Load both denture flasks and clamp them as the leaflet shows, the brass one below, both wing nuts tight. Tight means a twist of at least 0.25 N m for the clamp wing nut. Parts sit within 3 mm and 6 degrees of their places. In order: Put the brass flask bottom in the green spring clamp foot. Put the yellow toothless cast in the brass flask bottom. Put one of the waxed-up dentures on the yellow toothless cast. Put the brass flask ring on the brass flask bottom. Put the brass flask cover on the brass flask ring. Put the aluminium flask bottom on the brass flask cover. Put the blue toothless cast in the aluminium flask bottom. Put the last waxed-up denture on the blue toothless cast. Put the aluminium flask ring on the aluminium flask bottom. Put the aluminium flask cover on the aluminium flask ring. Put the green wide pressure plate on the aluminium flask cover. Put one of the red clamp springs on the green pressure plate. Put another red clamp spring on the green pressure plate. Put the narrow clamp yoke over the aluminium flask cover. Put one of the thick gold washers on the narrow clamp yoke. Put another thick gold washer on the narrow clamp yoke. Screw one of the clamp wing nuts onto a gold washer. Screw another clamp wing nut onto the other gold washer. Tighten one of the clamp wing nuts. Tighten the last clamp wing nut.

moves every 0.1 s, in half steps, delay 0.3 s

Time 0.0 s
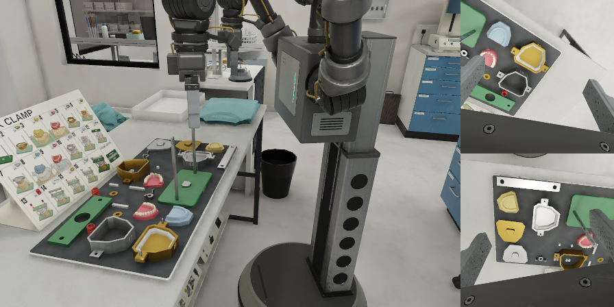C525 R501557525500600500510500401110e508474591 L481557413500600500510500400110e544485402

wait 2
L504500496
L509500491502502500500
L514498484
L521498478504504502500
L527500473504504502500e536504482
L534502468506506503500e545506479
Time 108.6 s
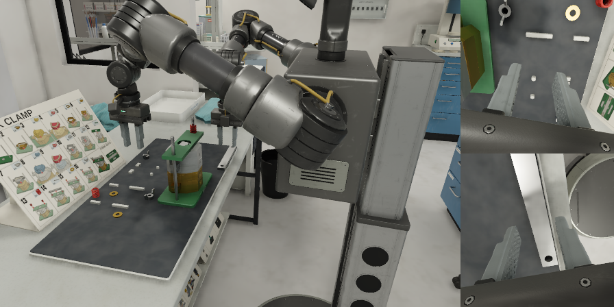C525 R497625532500600500597500477040e514528583 L423607477501600500408501540036e454518424

L412566461500508502500e480596518
L435556472500506502500e491578523
L462540483500504502500
L485522494
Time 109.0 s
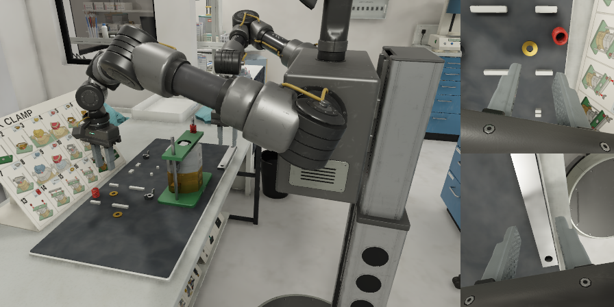C525 R497625532500600500597500477040e514528583 L404620468501600500411501546036e449535426

L496508500
hold
hold
hold
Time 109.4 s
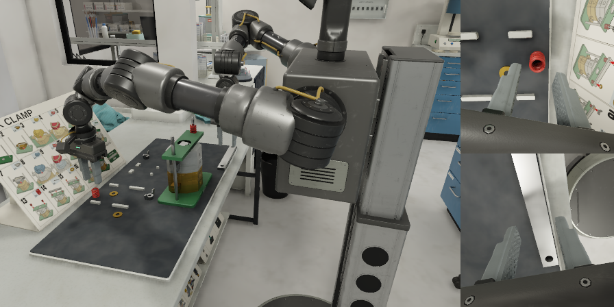C525 R497625532500600500597500477040e514528583 L399625466500600500412500548036e449542429

hold
hold
L502500500
L502500502
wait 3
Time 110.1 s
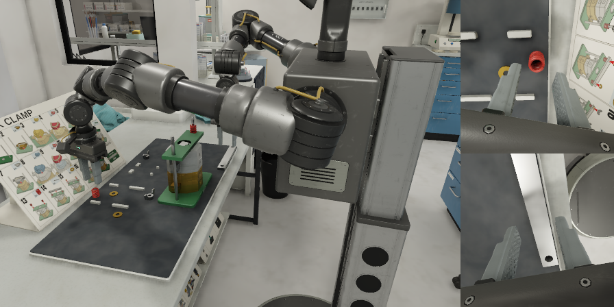C525 R497625532500600500597500477040e514528583 L399626466500600500412500548036e449542428

L500520498
L500540498
L502550498
L500542500
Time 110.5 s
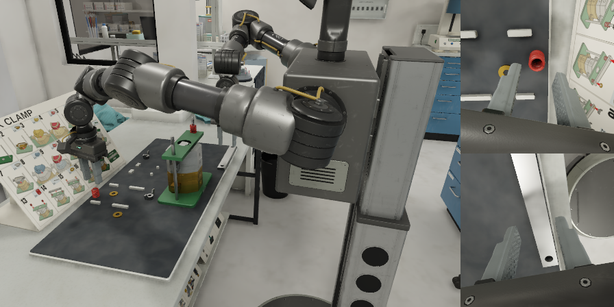C525 R497625532500600500597500477040e514528583 L399626467500600500412500548036e449543429

L500530500
L500516500
L500508500
hold
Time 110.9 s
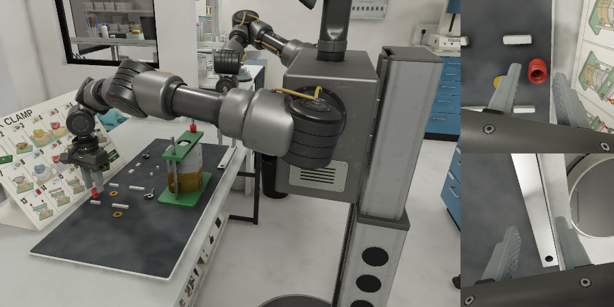C525 R497625532500600500597500477040e514528583 L399635466500600500412500548036e448548429

hold
hold
L502498500500500500464
hold
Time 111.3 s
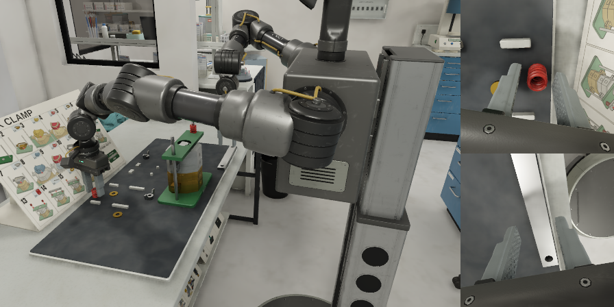C525 R497625532500600500597500477040e514528583 L399636466500600500412500548036e448549429

hold
hold
hold
hold
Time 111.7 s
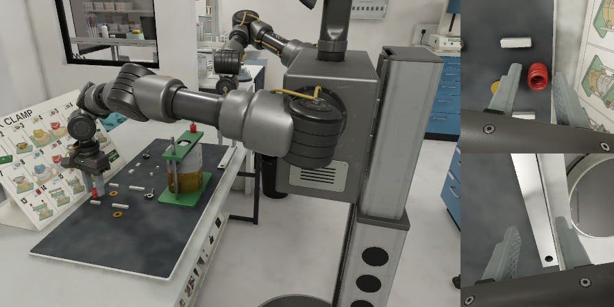C525 R497625532500600500597500477040e514528583 L399636466500600500412500548021e448549429

L500496498
L500472498
L502442498
L516408498
L533390496
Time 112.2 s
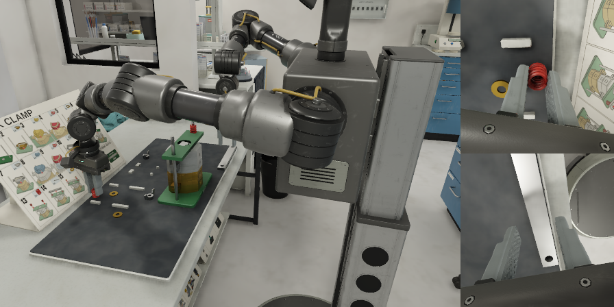C525 R497625532500600500597500477040e514528583 L399634466500600500412500548020e448548429

L557386491
L580400487
L596412485e509406427
L607422484e516410433
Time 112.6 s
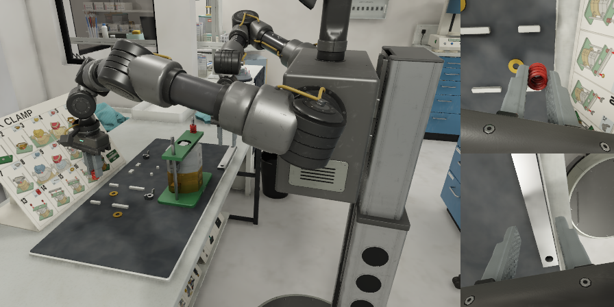C525 R497625532500600500597500477040e514528583 L405615466499600500412499548020e448532421

L613428483e523416440
L615430483e528422449
L613430483e531430457
L613430483e531440461
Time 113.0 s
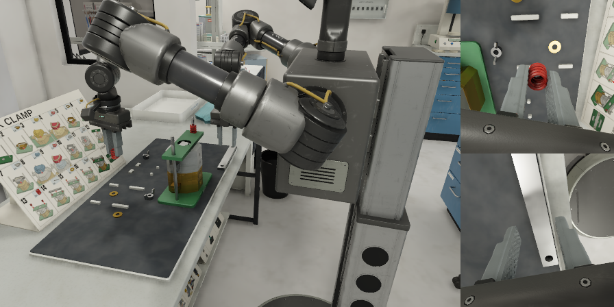C525 R497625532500600500597500477040e514528583 L425598463499600500412499548020e450514407

L613434483e530446465
L611438485e542438471
L592460487e537450480
L568486490e522474488
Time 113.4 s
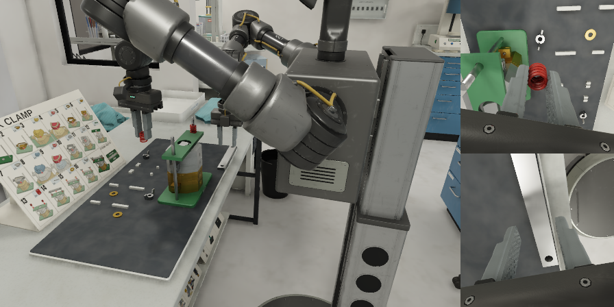C525 R497625532500600500597500477040e514528583 L447585459499600500412499548020e457501399

L535504494
L512510497
hold
hold
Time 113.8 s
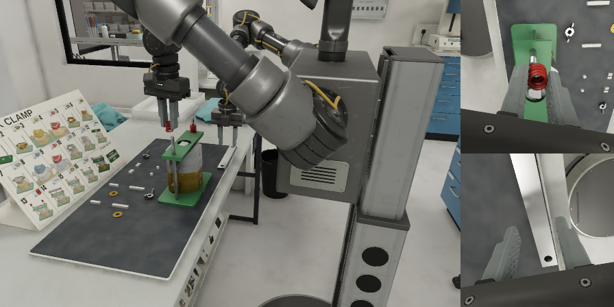C525 R498625532500600500597500477040e514528583 L461580457499600500412499548020e462494396

hold
hold
hold
hold
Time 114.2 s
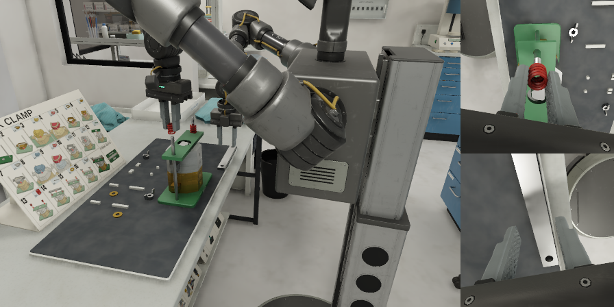C525 R497625532500600500597500477040e514528583 L461581457500600500412500548020e461495396

L498502500
hold
L500500500
hold
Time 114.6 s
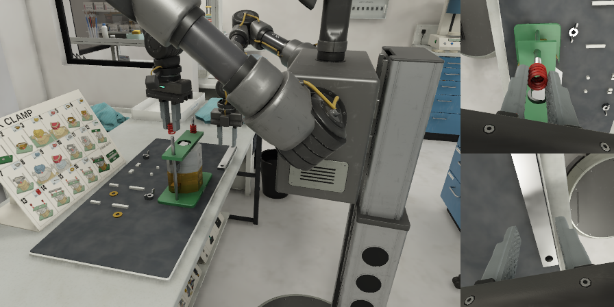C525 R497625532500600500597500477040e514528583 L461581457500600500412500548020e461495396

hold
R500516500 L502504500
R502534502e488524499 L502510500
R502544502e484530496 L502518500
R500544500 L500524500
R500538500 L500540500
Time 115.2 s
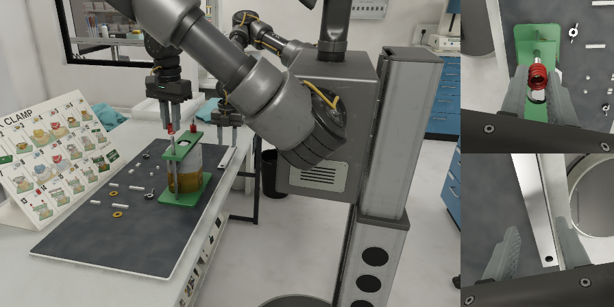C525 R497627532500600500597500477040e513531583 L461582457500600500412500548020e461496396

R500530500 L500552500
R500520500 L500554500
R500514498 L500548500
L500534500
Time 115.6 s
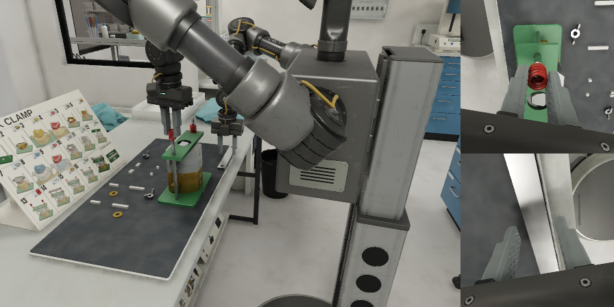C525 R498636532500600500597500477040e511537583 L461588457500600500412500548020e457500398

L500520498
hold
hold
hold
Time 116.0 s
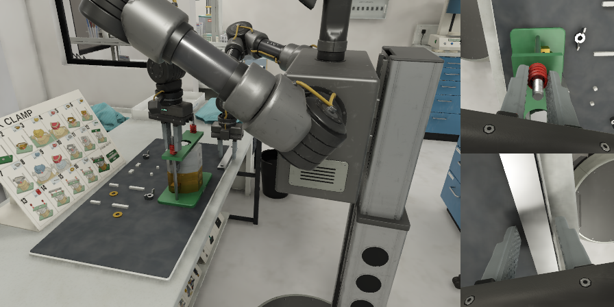C525 R498638532500600500597500477040e510538583 L461596458500600500412500548020e454505399

R500500500500500500460 L500502500500500500519
hold
hold
hold
hold
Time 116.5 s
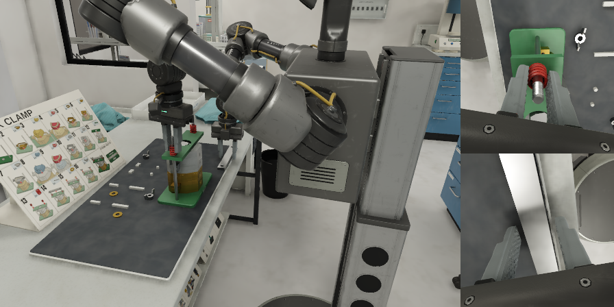C525 R498638532500600500597500477035e510538583 L461597457500600500412500548026e454505399

hold
R500494500 L500494498
R500472500 L500470498
R500442500 L494444497e524462487
R498408498 L471424487
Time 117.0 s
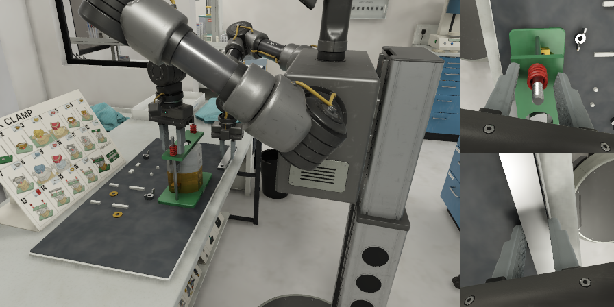C525 R498638532500600500597500477026e510538583 L461597457500600500412500548039e454505399

R497384492 L441426475
R490376481e534400482 L410470463
R482378468e526400467 L390520457
R469388452e512410453 L383556454
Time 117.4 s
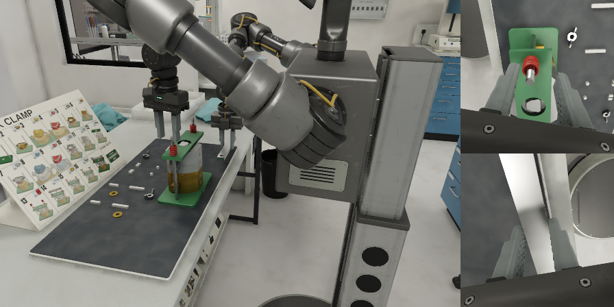C525 R497622532499600500597500477026e515526583 L456584455500600500412500548039e459497394

R461396437e497420441 L384570456
R456404426e486430430 L402588462
R455410418e479438425 L423606469
R452422412e473448418 L452624480
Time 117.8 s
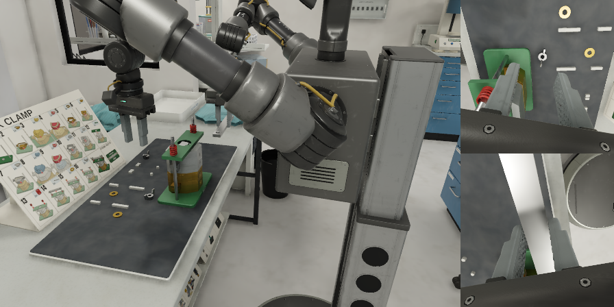C525 R492600523500600500597500477026e518508575 L434591447501600500412501548039e454504390

R446434407e468456412 L473628489
R443450401e459468403 L488612497
R440464396e454480398 L498584500
R440482392500502500500e450494393 L502548502
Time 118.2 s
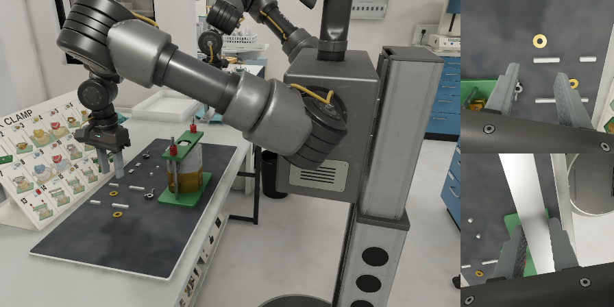C525 R483584506500600500597500477026e513496558 L422614443501600500412500548039e446519390

R442496396e452504394 L502522500
R452506414e460510413
R465512437e471512438 L502502500
R481514470e481510470
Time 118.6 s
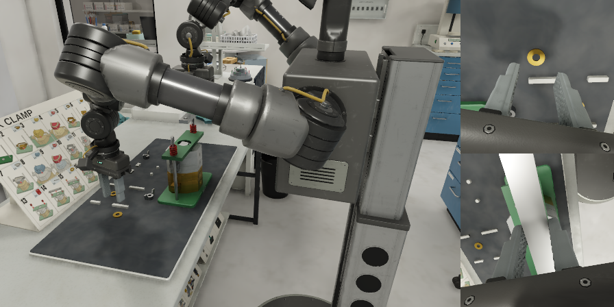C525 R471580485501600500597499476026e503494537 L422625443500600500412500548039e443527392

R493510491e493506491
hold
hold
hold
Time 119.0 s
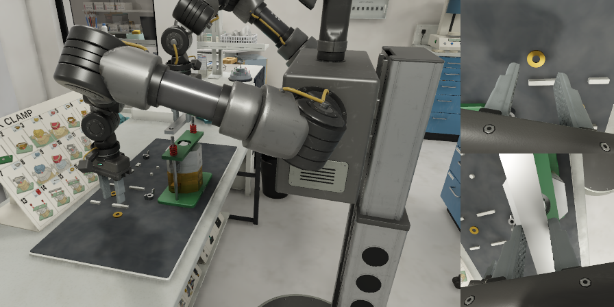C525 R466583477500600500597500476026e499496529 L422626442500600500412500548039e443527392

hold
hold
R502502502 L502516498
R504508502 L502534498
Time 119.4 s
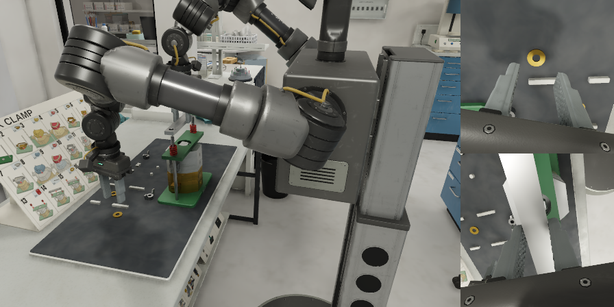C525 R466583477500600500597500476026e499497529 L422626443500600500412500548039e443527392

R502516500 L502546498
R500520500 L500546500
R500528500 L500540500e490538499
R502532500 L500532500e492534501
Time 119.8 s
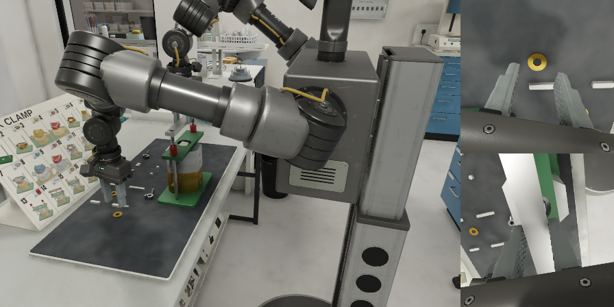C525 R466585477500600500597500476026e498498529 L422631442500600500412500548039e442531392

R502530498 L502522498e494526499
R502520500 L502512500
R502508500
hold
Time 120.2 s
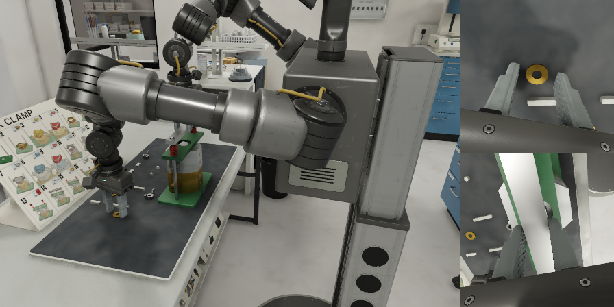C525 R466591477500600500597500476026e495501529 L422638442500600500412500548039e441537392

L500500500
hold
hold
R500500500500500500512 L500500500500500500460
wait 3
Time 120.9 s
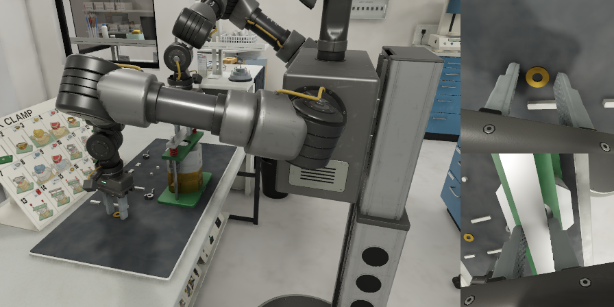C525 R466592477500600500597500476026e495502529 L422639442500600500412500548040e440538392

hold
hold
R500494502
R500472504500496500500
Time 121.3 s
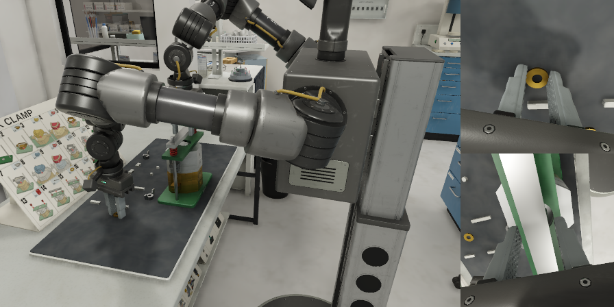C525 R466592477500600500597500476038e495502529 L422639442500600500412500548023e440538392

R497448508500490500500
R493440527500468500500
R484450548500444500500 L502496500
R480470564500430500500e533472530 L507476507
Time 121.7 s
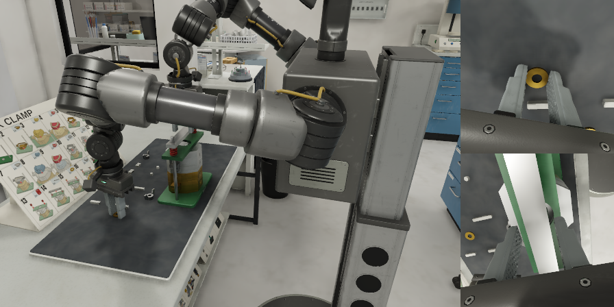C525 R466587478500600500598500479038e497499530 L422639442500600500412500548023e440538392

R478488566500426500500e527480527 L514448518
R478498564500426500500e521486527 L527418531
R479500562500424500500e517492526 L539400545
R480500566500424500500e517492524 L546392552
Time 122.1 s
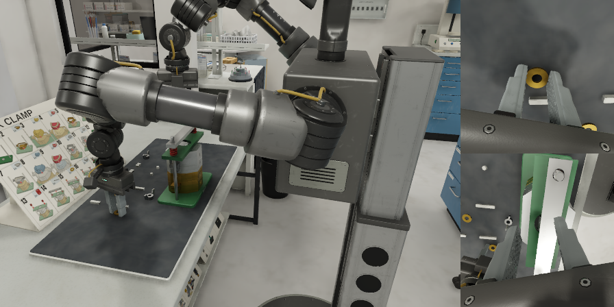C525 R462580489500600500597500522038e503494535 L423634444500600501412500548023e441534392

R480500566500424500500 L548394554
R478504566500426502500 L548394554
R478510564500426502500 L548394552
R478518564500426500500 L548396554
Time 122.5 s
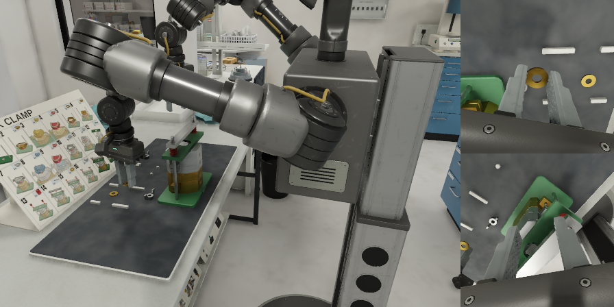C525 R458580500501600500578500563038e505492539 L431616452500600501412499548023e444524395

R478526564500426500500e495520528 L552400558e547430546
R478538564500424500500e485538539 L559410567e560424557
R478546566500426502500e482546546 L566424574e561436564
R478550566500424502500e480554548 L575446585
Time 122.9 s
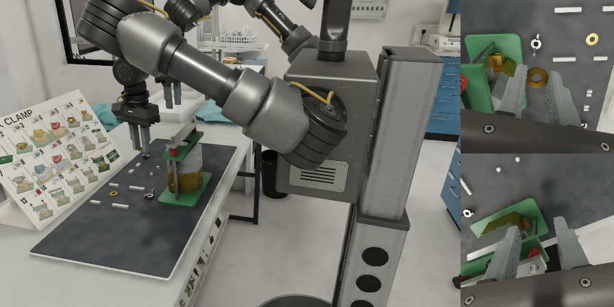C525 R453584515501600500530500595038e507494545 L442593464500600500412500548023e453508404

R478552566502426502500e483554544 L580470590
R478554564502424500500e483554540 L584488594
R478552564502426500500e486552535 L582500592
R478552564500426500500e488550533 L568508574
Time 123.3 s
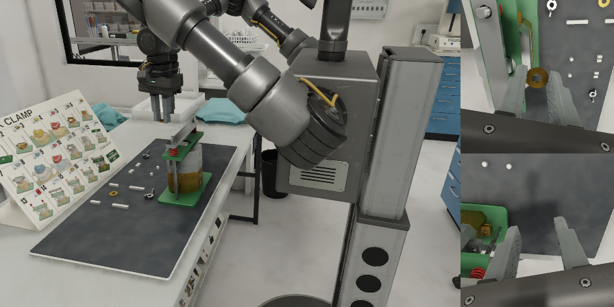C525 R449593528500600500479501598038e503504554 L456581480500600500412500548023e464498418

R481550562500428500500e489552529 L550514554
R482542550500438500500e493540523 L525514527
R486532535500454502500e494532517 L507512509
R490518519502474502500e497520512
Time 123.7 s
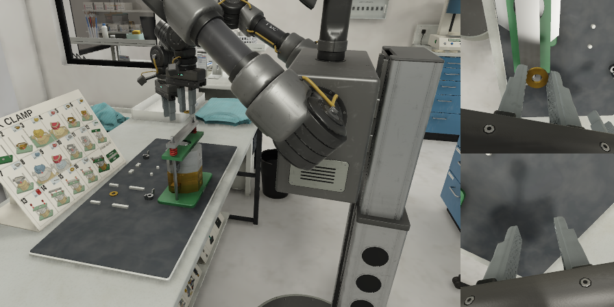C525 R445603539501600500439501579038e501512559 L469582495500600500412500548023e470499431

R497506508502488500500e499514508
R500500504
hold
R500500500500500500500
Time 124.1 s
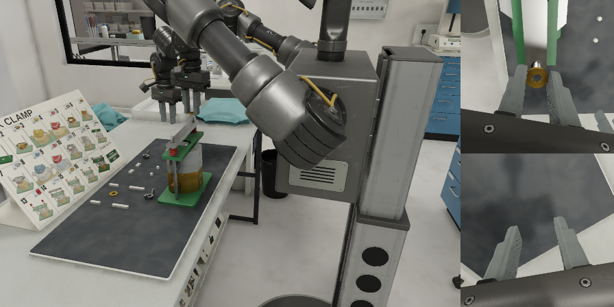C525 R443608546500600500419500559038e500519563 L471584497500600500412500548023e471501434

hold
hold
L502492500504502500500
L500488500510502501500
L500496498510500501500
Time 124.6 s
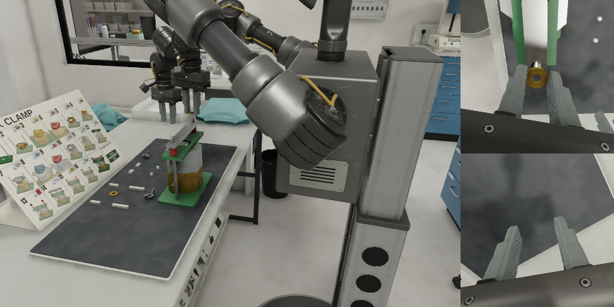C525 R443608546500600500419500558038e500520563 L471584497500600500412500548023e471501434

L500508496
L500510498504500500500
L500506502502500500500
hold
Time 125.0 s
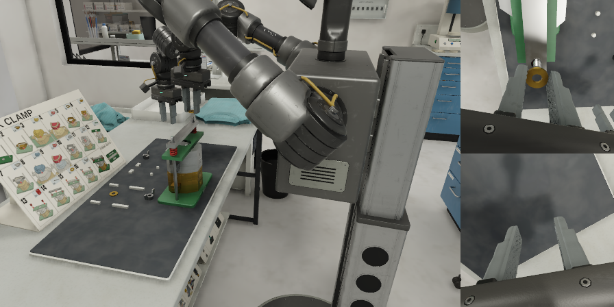C525 R443608546500600500419500558038e500519563 L471583496499600505412497548023e469501431

hold
hold
L500504500
L500510500
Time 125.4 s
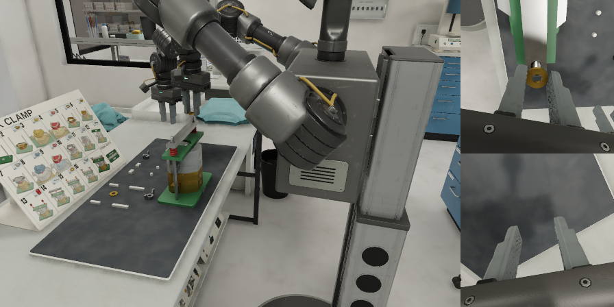C525 R443608546500600500419500558038e500519563 L471584497499600506412496548023e468501430

L502518500
L502522500
L500522498
L500522500
L500518500
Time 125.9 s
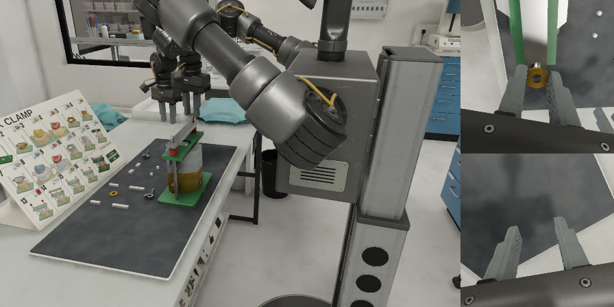C525 R443608546500600500419500558038e500519563 L471586497499600506412496548023e467503431

L500514500
hold
L500504498
hold
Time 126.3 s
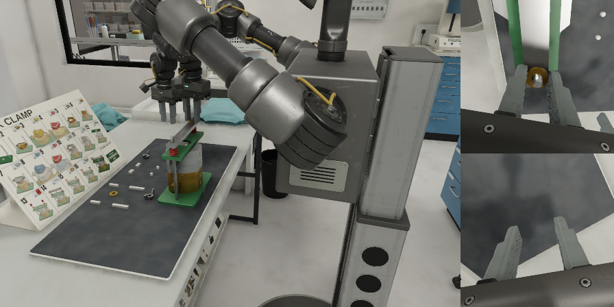C525 R443608546500600500419500558038e500519563 L471590497499600506412496548023e466505431

hold
hold
R500500500500500500497 L500504498500500500514
R500500500500500500497
hold
